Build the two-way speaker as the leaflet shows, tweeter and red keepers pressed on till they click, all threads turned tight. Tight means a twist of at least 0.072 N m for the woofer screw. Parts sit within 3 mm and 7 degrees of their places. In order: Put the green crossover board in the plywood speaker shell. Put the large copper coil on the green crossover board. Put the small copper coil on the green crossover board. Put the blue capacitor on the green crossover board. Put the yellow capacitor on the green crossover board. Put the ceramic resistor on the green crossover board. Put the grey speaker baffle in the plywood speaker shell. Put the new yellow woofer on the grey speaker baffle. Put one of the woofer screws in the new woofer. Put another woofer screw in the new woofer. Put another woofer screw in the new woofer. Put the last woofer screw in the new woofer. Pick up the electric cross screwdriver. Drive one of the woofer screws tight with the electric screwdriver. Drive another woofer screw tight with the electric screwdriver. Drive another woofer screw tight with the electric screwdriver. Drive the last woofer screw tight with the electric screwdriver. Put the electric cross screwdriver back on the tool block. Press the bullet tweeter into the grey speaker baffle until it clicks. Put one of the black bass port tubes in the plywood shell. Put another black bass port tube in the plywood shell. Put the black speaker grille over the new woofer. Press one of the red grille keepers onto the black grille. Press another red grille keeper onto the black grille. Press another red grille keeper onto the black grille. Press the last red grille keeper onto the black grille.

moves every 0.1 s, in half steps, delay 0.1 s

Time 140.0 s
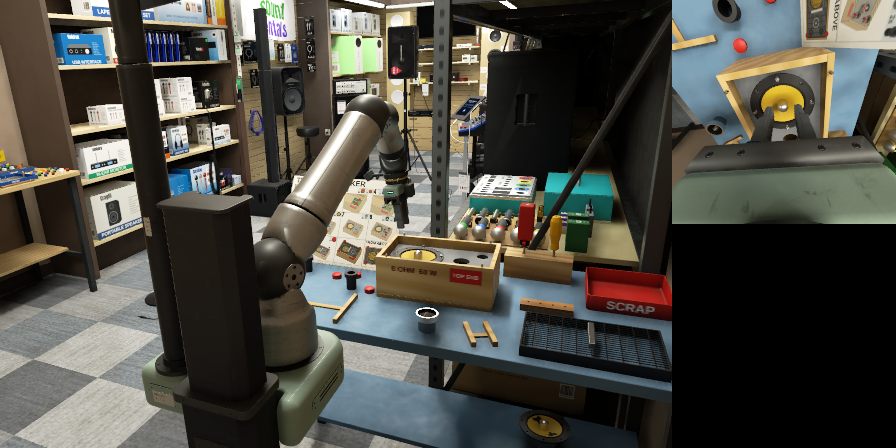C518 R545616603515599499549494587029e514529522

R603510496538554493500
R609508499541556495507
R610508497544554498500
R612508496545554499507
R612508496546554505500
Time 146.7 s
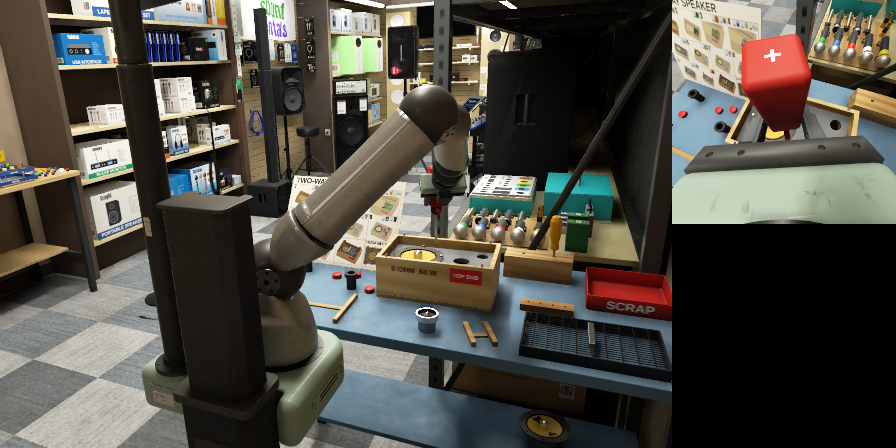C518 R561595587498564577600499503044e536522463

R439524479504486501500
R461534487503490500500
R483534496
R494526498502498501500
R498512499
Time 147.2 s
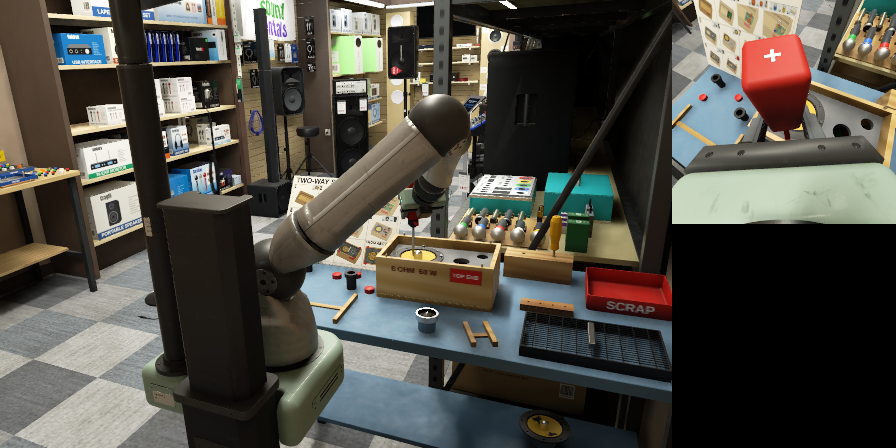C518 R547602582490562578599499514044e539526456

hold
R501498498
hold
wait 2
R500500503
R499502507
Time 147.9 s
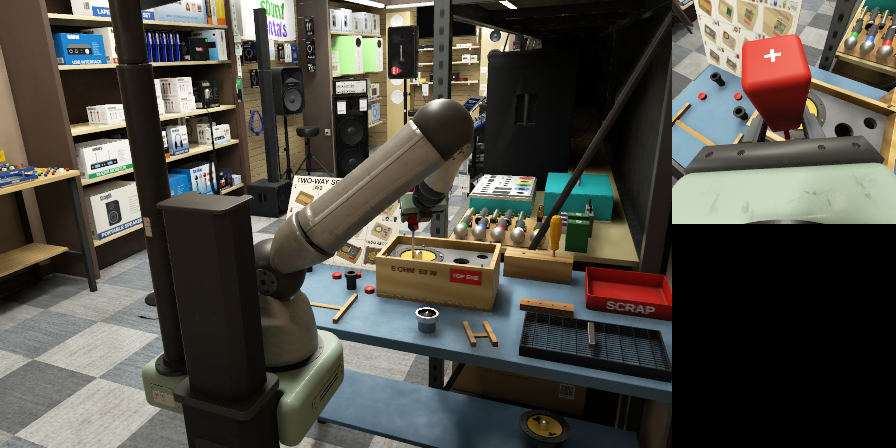C518 R547604582489561578599500514044e540527456

R501504508
R500506506
R500510503
R499512502
R500512500
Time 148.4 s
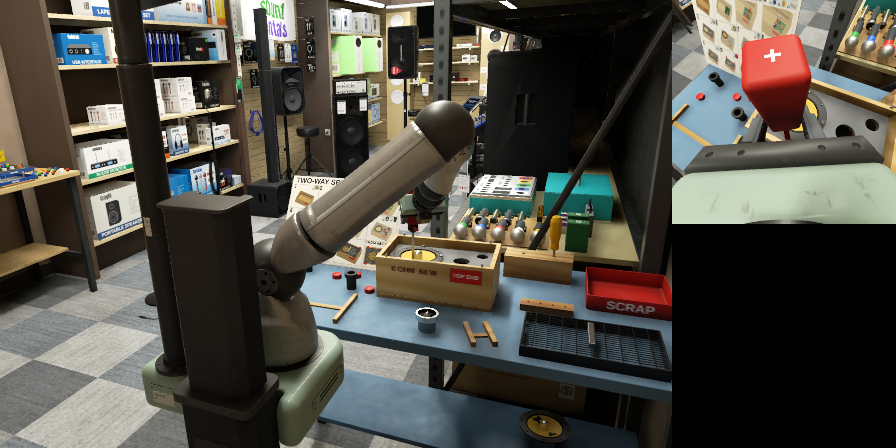C518 R547606584489561578599500514044e541528458

R500516500
R500518500
hold
R501518498497500500490
R501520498496500499490
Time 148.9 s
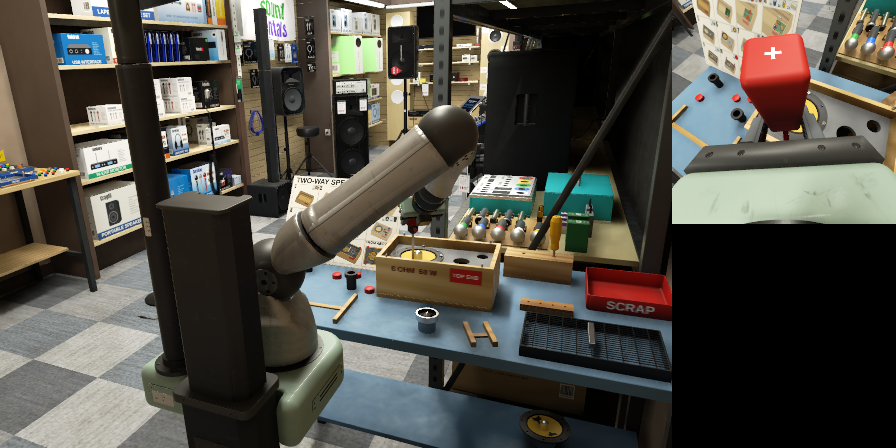C518 R547606584489560579599499514042e542530458

R501520498496500499490
hold
R501520498
hold
hold
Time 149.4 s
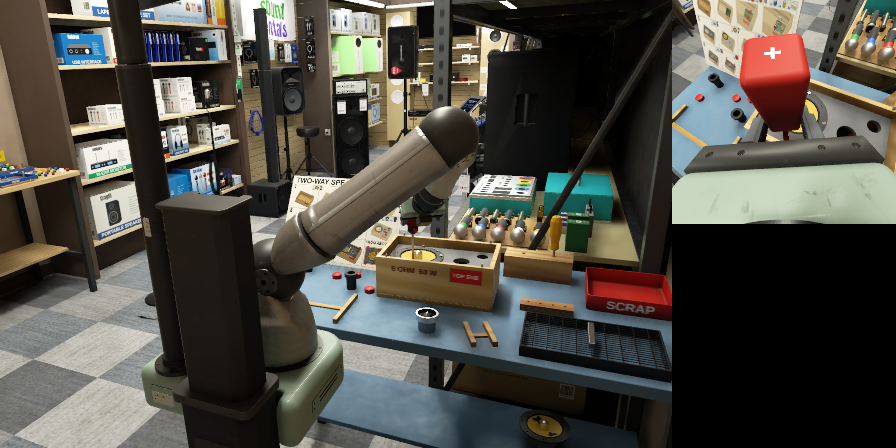C518 R547606584489559580599499514042e543531458

hold
hold
hold
hold
R501518498
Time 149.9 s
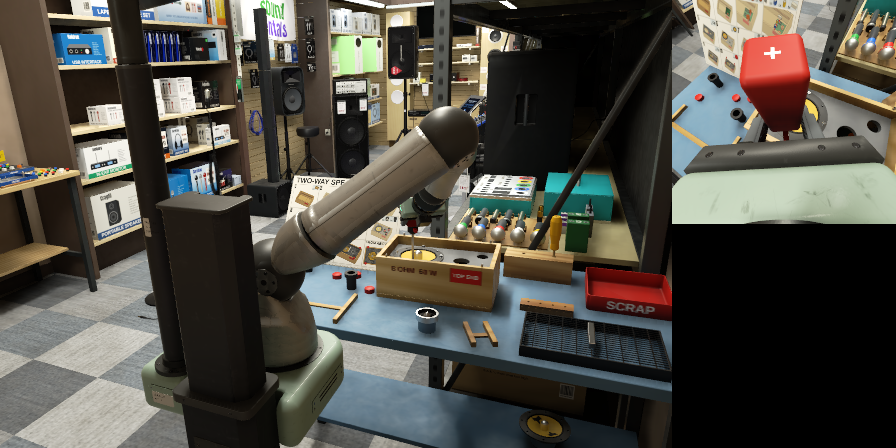C518 R547607584489560580599499514042e543531458

hold
hold
hold
hold
hold
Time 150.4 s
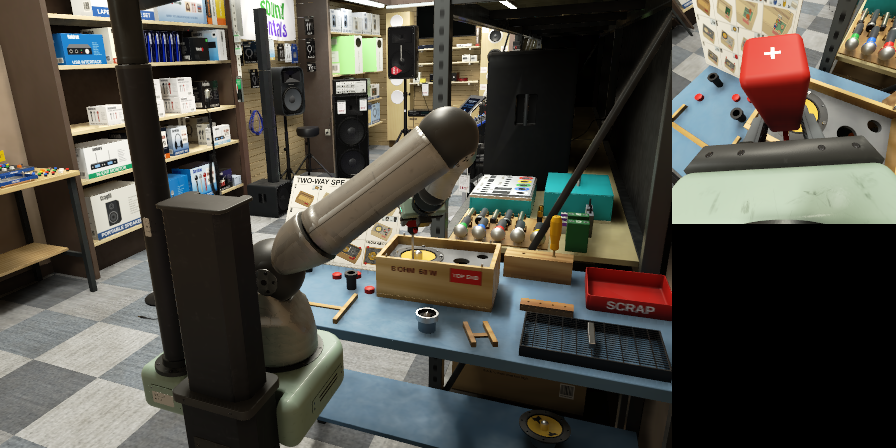C518 R547607584489560580599499514042e543531458

hold
hold
hold
hold
hold
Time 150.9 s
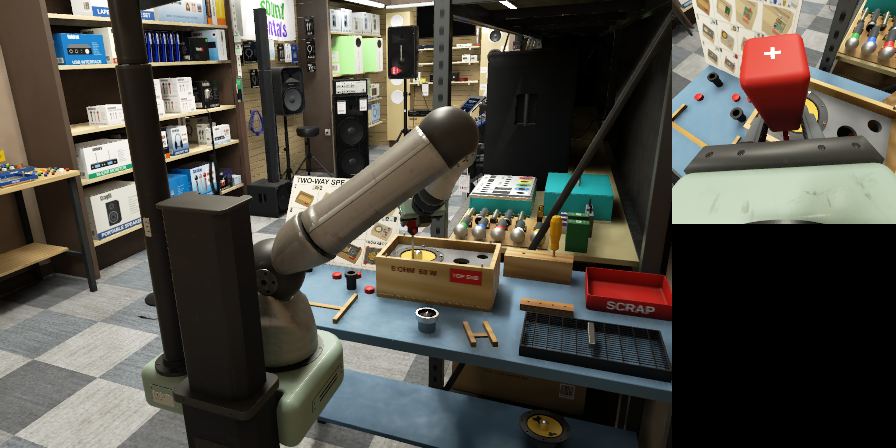C518 R547607584489560579599499514042e543531458

hold
hold
R501512498497502500500
hold
hold
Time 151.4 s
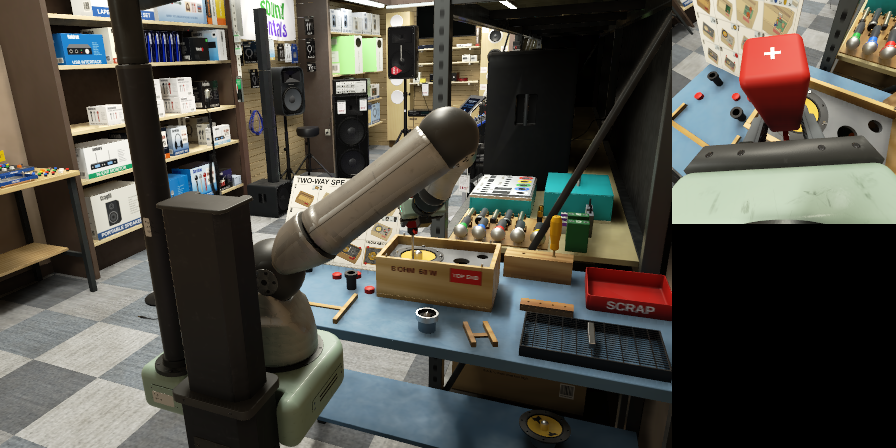C518 R546608584489560579599499515042e543531458

hold
hold
hold
hold
R503508497499504502500
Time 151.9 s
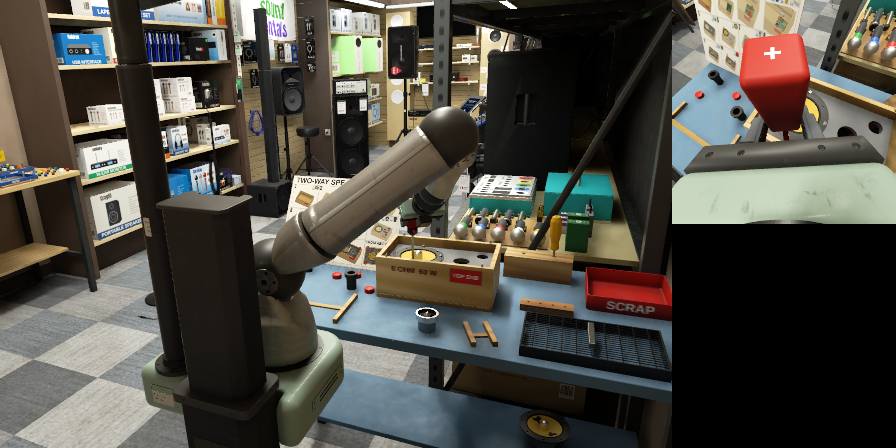C518 R546608584488560579599499516042e543531458

R503504497499502502500
R503498497497498500500
R503494497497496500500
R501490496497496500500
R501488496498496499500
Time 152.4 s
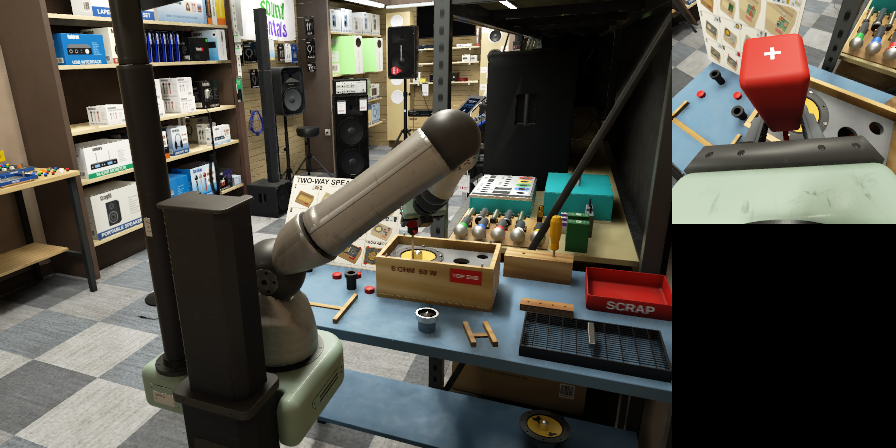C518 R547607584486560578598500518042e543532458

R500490500
R500492500
hold
hold
hold
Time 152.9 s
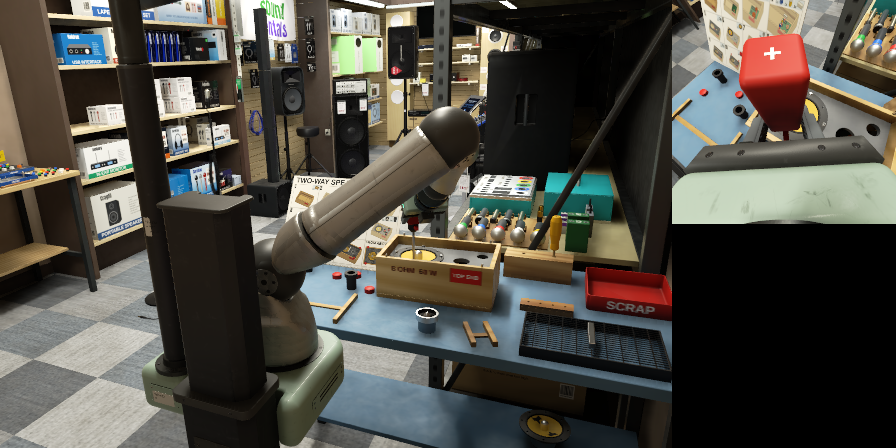C518 R547605584485561578598499520042e542531457

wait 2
R500490503
R496478507
R492472522502502501500
R487472539502504501500
R481480560502506501500
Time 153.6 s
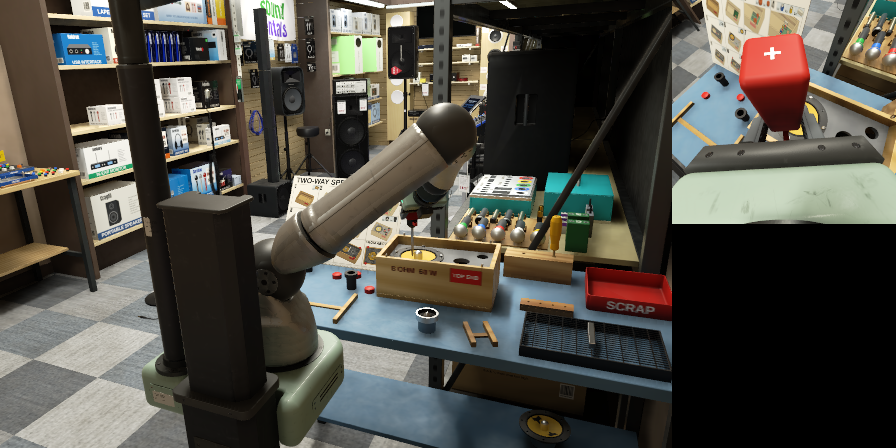C518 R546602586485561578598499519042e541529459

R476494571503506500500
R479508564503504500500
R485518545502504501500
R492520525
R497518510
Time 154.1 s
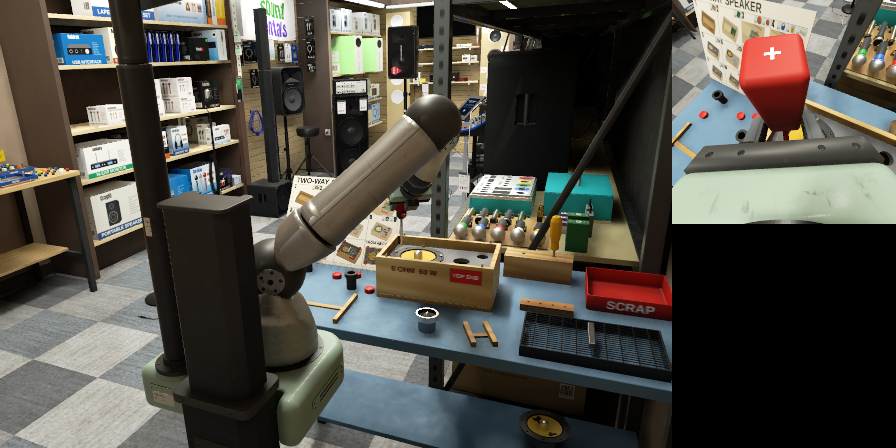C518 R541601602488560579599500515042e539527474

hold
R498502499
R498500499
hold
hold
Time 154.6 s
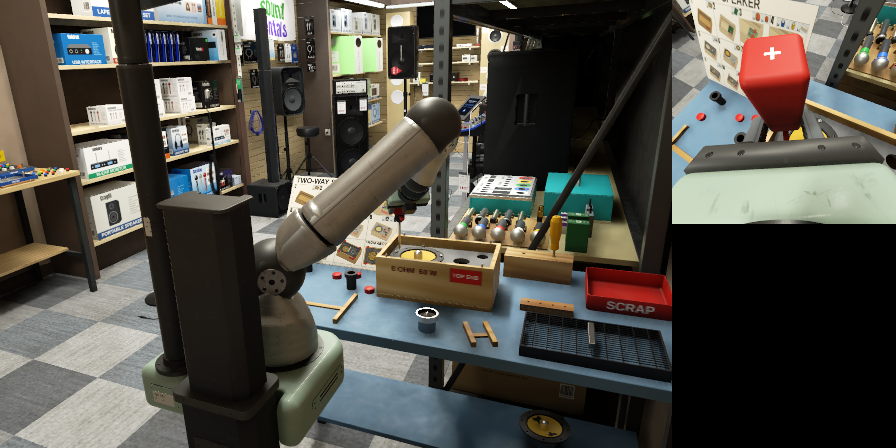C518 R540604603488560579599500514042e540528476

R497498503
R495500506
R492502509
R492504509
R493508505
R496510502
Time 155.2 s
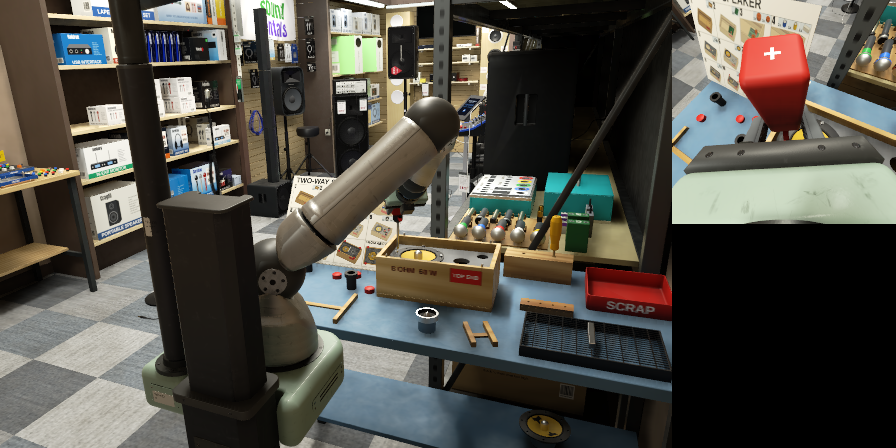C518 R539605605488560579599500514042e539528478

R500512500
R500514497
R501516496
R501518498
R501520498
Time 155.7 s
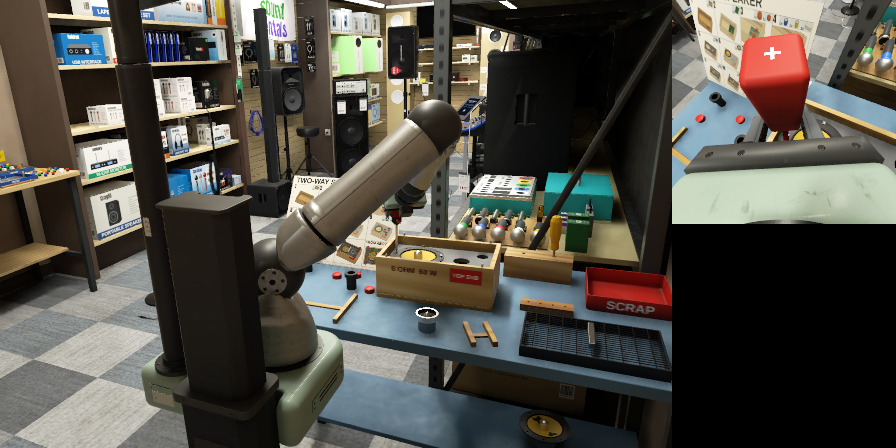C518 R538606605488559580599500514042e541530478

hold
R500522500
hold
R502522501
hold
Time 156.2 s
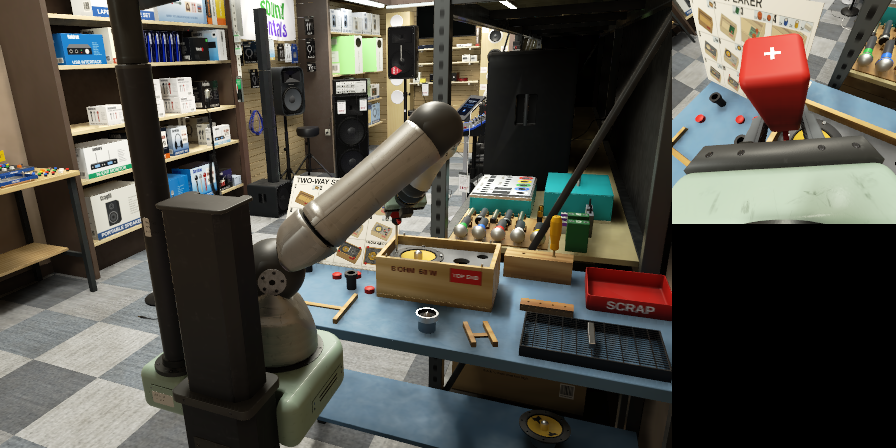C518 R538607605488558581599500515041e541531478

hold
hold
hold
hold
hold
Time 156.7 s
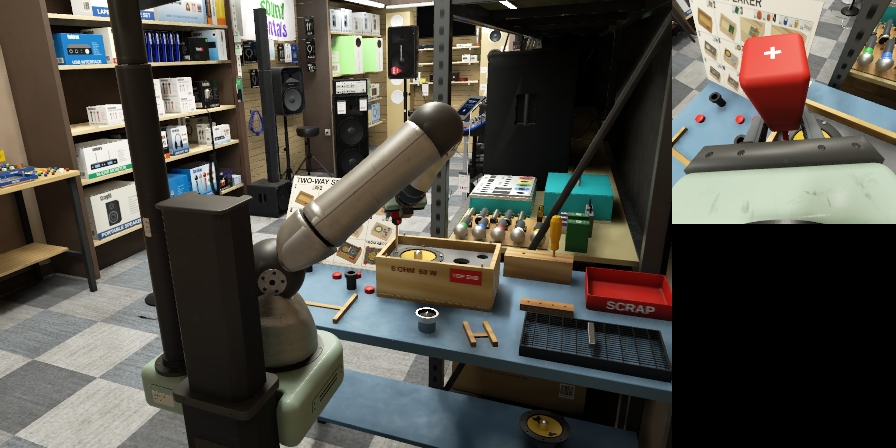C518 R538607605488558580599500514042e541530478

hold
hold
hold
hold
hold
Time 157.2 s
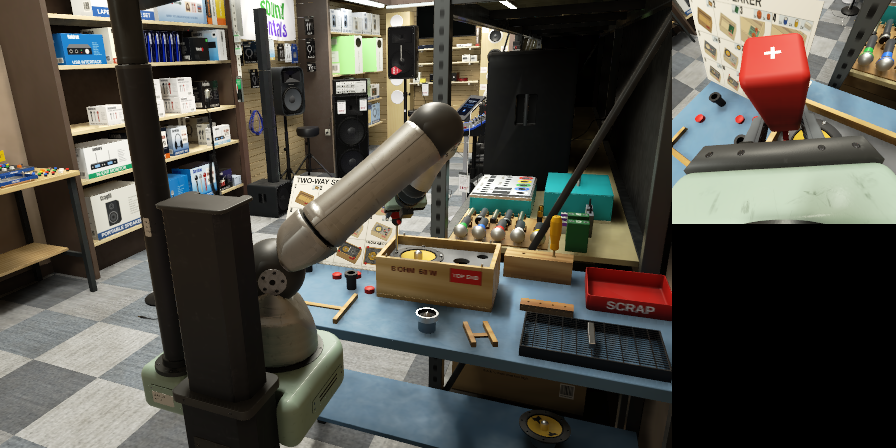C518 R538607605488558580599500514042e541530478

hold
hold
hold
hold
hold
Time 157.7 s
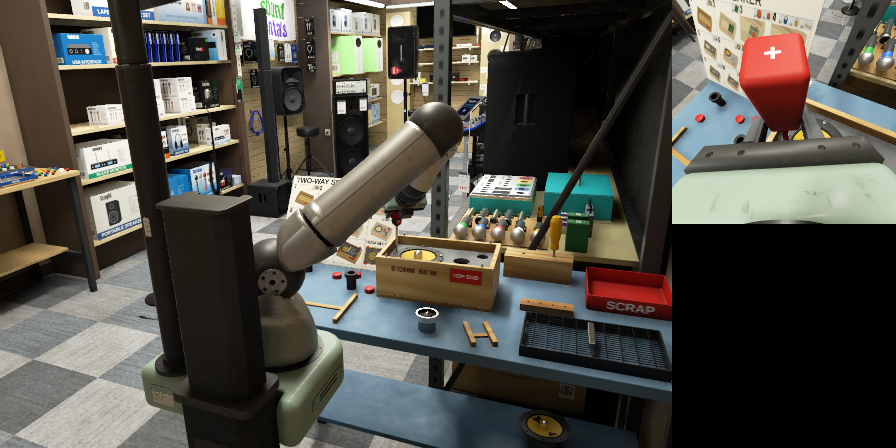C518 R538607605488558580599500514042e541531478

hold
hold
hold
hold
hold
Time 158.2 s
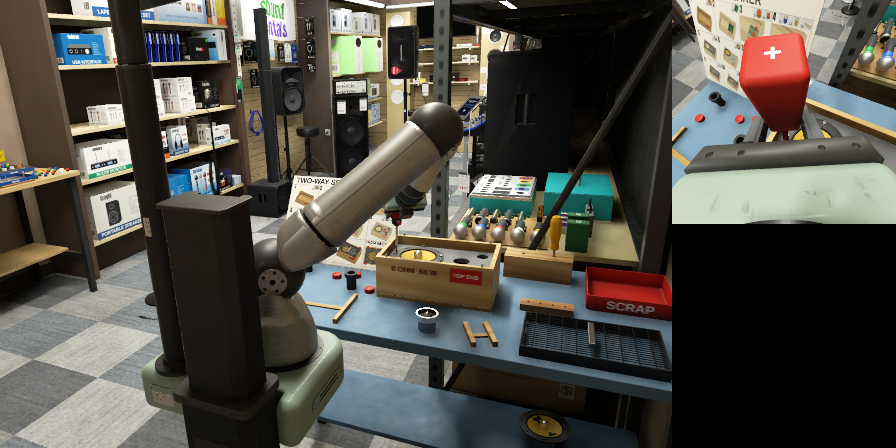C518 R538608605488559580599500514042e541531479

hold
hold
hold
hold
hold
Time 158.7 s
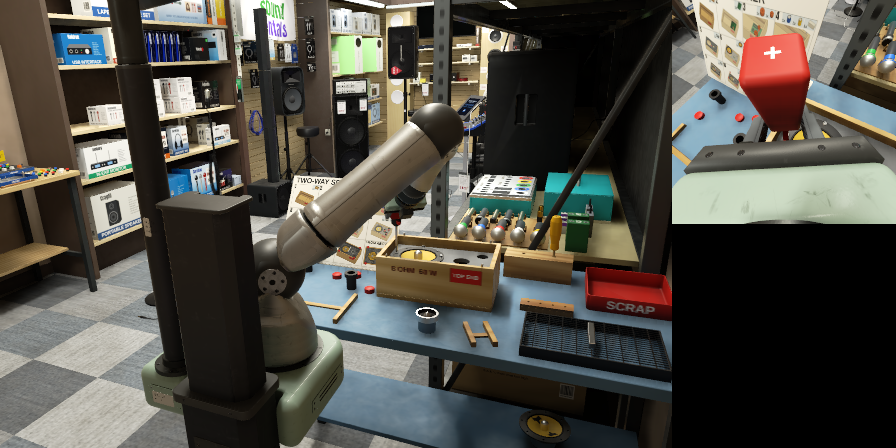C518 R538608605487559580599499517042e542531479

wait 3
R503508500
R503504500497502500500
R503500500497498500500
R502496501497496500500
R500492500498496499500
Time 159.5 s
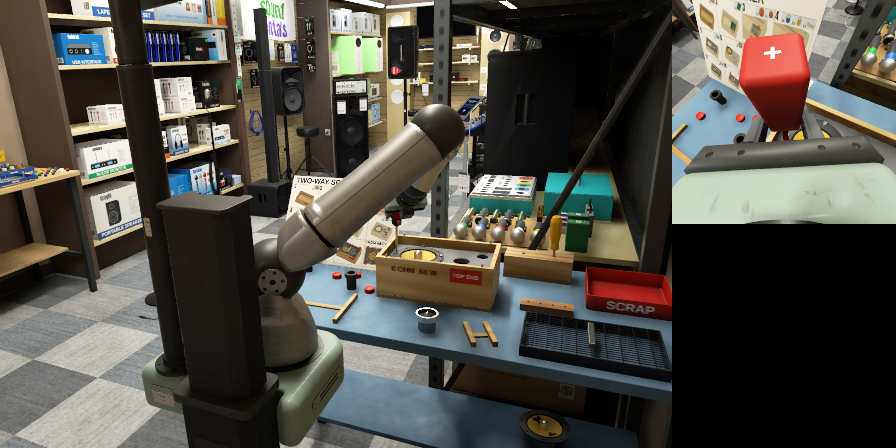C518 R538608605486559579599500517042e542532478

R498488499501496498500
R500488497
R501492498
hold
hold
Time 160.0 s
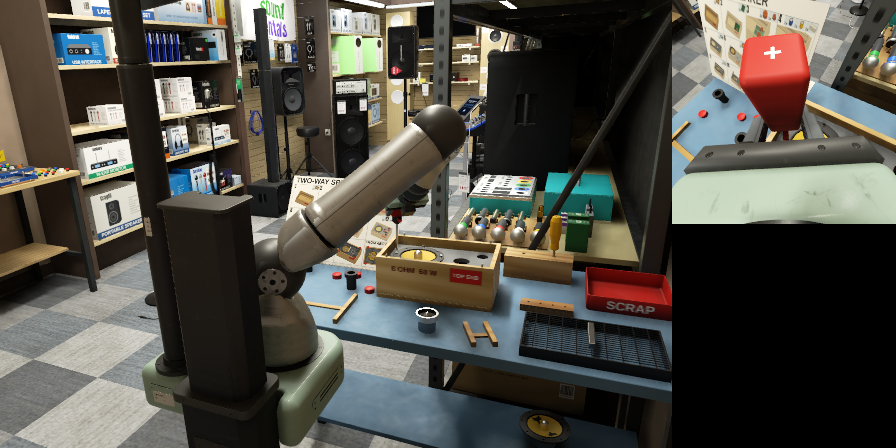C518 R538606605484559579598500520042e542531478

hold
R502488501
R506478502
R522472505500502500500
R539472510500504500500
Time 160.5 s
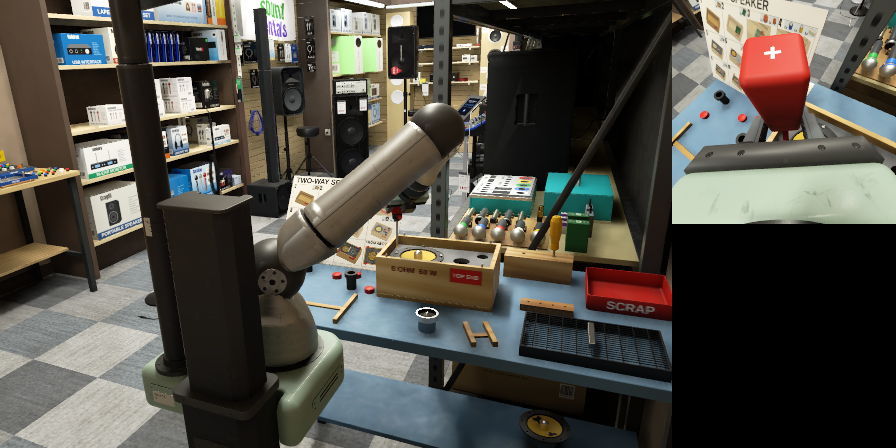C518 R539603606484559579598500520042e541530477

R559482517500504500500
R571494521500506500500
R566508522500506500500
R548518515501506498500
R528520508
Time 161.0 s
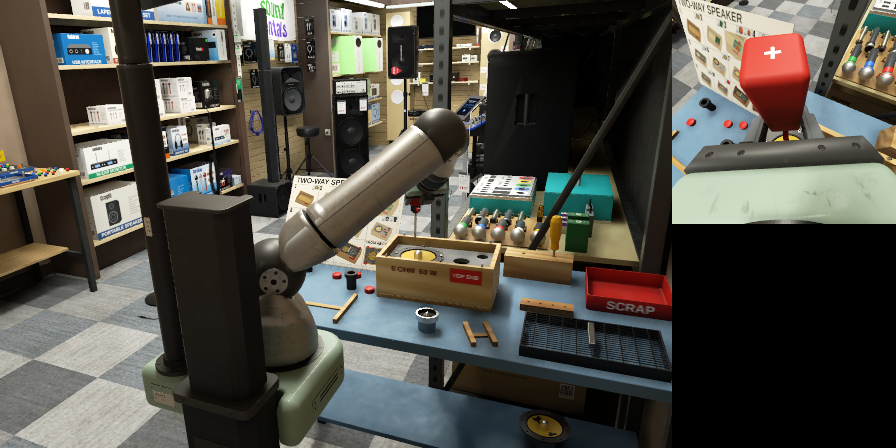C518 R554600610487560579599500516042e543534481

R511518502
R504508501
R501502498
hold
hold
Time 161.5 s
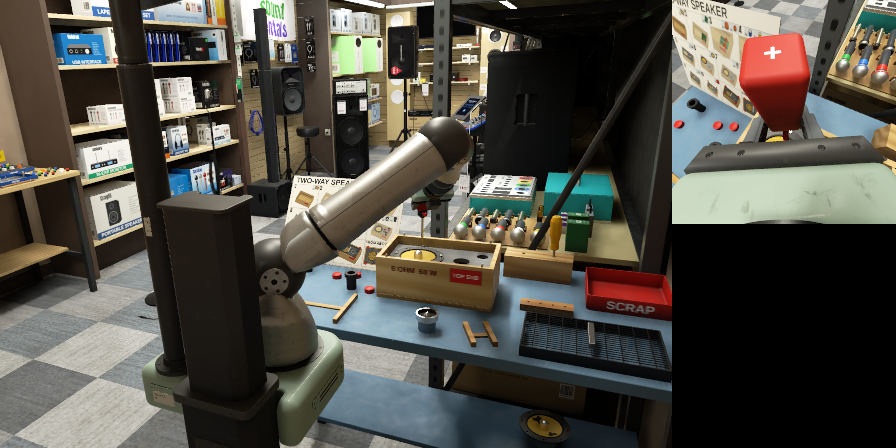C518 R558604612489559580599500514042e545537482

R502498504
R503500508
R507502511
R508502512
R505506510
